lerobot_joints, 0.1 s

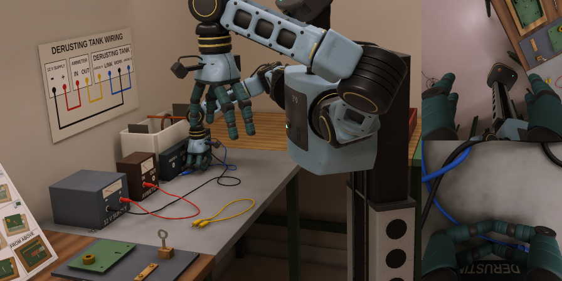R joints 99 102 -122 90 88 -67 -68, 314 -590 -7, 0 0 -100, 54 84 0, 0, tips 19 -6 109, 19 6 109, -19 6 108, -19 -6 108. L joints 169 64 -134 99 -56 115 -35, 362 359 408, 0 0 -100, 43 -90 0, 112, tips 19 66 131, 19 -66 131, -19 -66 131, -19 66 131. Torso joints 683. Base. Camera 506 1359 664, -12 -96 -27, -99 14 -7
{"right_j1.pos": 99.2, "right_j2.pos": 101.5, "right_j3.pos": -121.5, "right_j4.pos": 89.9, "right_j5.pos": 87.9, "right_j6.pos": -67.3, "right_j7.pos": -67.6, "right_grip.pos": 0, "right_thumb_x.pos": 18.6, "right_thumb_y.pos": -5.6, "right_thumb_z.pos": 108.6, "right_index_x.pos": 18.6, "right_index_y.pos": 6.5, "right_index_z.pos": 108.6, "right_middle_x.pos": -18.6, "right_middle_y.pos": 6.3, "right_middle_z.pos": 107.9, "right_ring_x.pos": -18.6, "right_ring_y.pos": -6.0, "right_ring_z.pos": 108.5, "left_j1.pos": 169.0, "left_j2.pos": 63.5, "left_j3.pos": -134.1, "left_j4.pos": 98.7, "left_j5.pos": -56.0, "left_j6.pos": 115.3, "left_j7.pos": -34.9, "left_grip.pos": 100, "left_thumb_x.pos": 18.6, "left_thumb_y.pos": 66.1, "left_thumb_z.pos": 131.0, "left_index_x.pos": 18.6, "left_index_y.pos": -66.1, "left_index_z.pos": 131.0, "left_middle_x.pos": -18.6, "left_middle_y.pos": -66.1, "left_middle_z.pos": 131.0, "left_ring_x.pos": -18.6, "left_ring_y.pos": 66.1, "left_ring_z.pos": 131.0, "t1.pos": 682.7, "forward.pos": 0.0, "left.pos": 0.0, "turn_left.pos": 0.0}

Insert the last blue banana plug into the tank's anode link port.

{"right_j1.pos": 98.2, "right_j2.pos": 106.0, "right_j3.pos": -120.3, "right_j4.pos": 96.1, "right_j5.pos": 85.0, "right_j6.pos": -68.0, "right_j7.pos": -65.3, "right_grip.pos": 0, "right_thumb_x.pos": 18.6, "right_thumb_y.pos": 6.4, "right_thumb_z.pos": 98.6, "right_index_x.pos": 18.6, "right_index_y.pos": -11.5, "right_index_z.pos": 92.6, "right_middle_x.pos": -18.6, "right_middle_y.pos": -10.7, "right_middle_z.pos": 92.9, "right_ring_x.pos": -18.6, "right_ring_y.pos": 11.0, "right_ring_z.pos": 92.5, "left_j1.pos": 169.0, "left_j2.pos": 63.5, "left_j3.pos": -134.1, "left_j4.pos": 98.6, "left_j5.pos": -56.0, "left_j6.pos": 115.3, "left_j7.pos": -34.9, "left_grip.pos": 100, "left_thumb_x.pos": 18.6, "left_thumb_y.pos": 66.1, "left_thumb_z.pos": 131.0, "left_index_x.pos": 18.6, "left_index_y.pos": -66.1, "left_index_z.pos": 131.0, "left_middle_x.pos": -18.6, "left_middle_y.pos": -66.1, "left_middle_z.pos": 131.0, "left_ring_x.pos": -18.6, "left_ring_y.pos": 66.1, "left_ring_z.pos": 131.0, "t1.pos": 682.6, "forward.pos": 0.0, "left.pos": 0.0, "turn_left.pos": 0.0}
